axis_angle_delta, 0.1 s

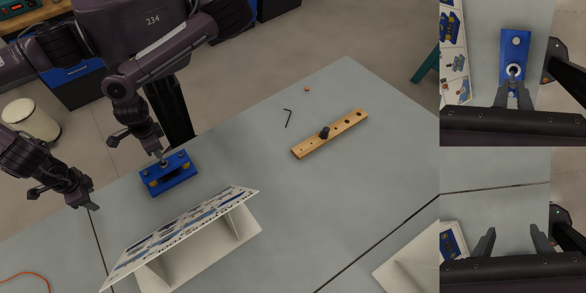R 359 -369 122, 0 0 -100, -100 -8 0, 60. L 340 -116 187, 1 0 -100, -100 -8 -1, 14. Base. Camera 817 -53 856, -51 16 -85, 43 90 -9

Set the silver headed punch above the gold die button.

right position: 0.0 0.1 0.0
left position: 0.0 -0.3 -0.6; rotation: -0.97 -0.20 0.13 0.3; gripper: 0.0
base: 0.0 0.0 0.0
